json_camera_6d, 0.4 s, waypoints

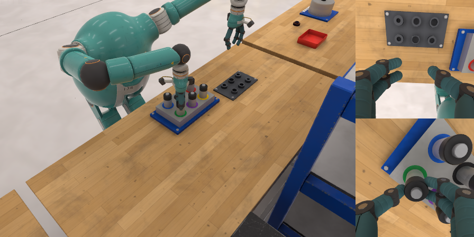R 13 -61 1122, 1 70 72, -3 -72 70, 25, tips 0 -21 144, 12 22 146, -12 21 146. L 252 -343 1253, 1 71 70, -69 52 -51, 40, tips 0 29 145, 12 -28 147, -12 -27 146. Base. Camera 1700, -2 -72 -70
{"right": {"position": [0.013, -0.061, 1.122], "rotation": [-0.999, 0.033, -0.013, -0.033, -0.717, 0.697], "gripper": 0.025, "thumb": [0.000, -0.021, 0.144], "index": [0.012, 0.022, 0.146], "middle": [-0.012, 0.021, 0.146]}, "left": {"position": [0.252, -0.343, 1.253], "rotation": [0.727, 0.473, -0.498, -0.687, 0.516, -0.512], "gripper": 0.040, "thumb": [0.000, 0.029, 0.145], "index": [0.012, -0.028, 0.147], "middle": [-0.012, -0.027, 0.146]}, "base": [0.000, 0.000, 0.000]}

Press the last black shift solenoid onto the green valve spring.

{"right": {"position": [0.012, -0.050, 1.132], "rotation": [-0.999, 0.032, -0.014, -0.033, -0.718, 0.696], "gripper": 0.011, "thumb": [0.000, 0.016, 0.124], "index": [0.012, -0.009, 0.132], "middle": [-0.012, -0.010, 0.131]}, "left": {"position": [0.252, -0.342, 1.253], "rotation": [0.727, 0.474, -0.497, -0.687, 0.516, -0.512], "gripper": 0.040, "thumb": [0.000, 0.029, 0.145], "index": [0.012, -0.028, 0.147], "middle": [-0.012, -0.027, 0.146]}, "base": [0.000, 0.000, 0.000]}
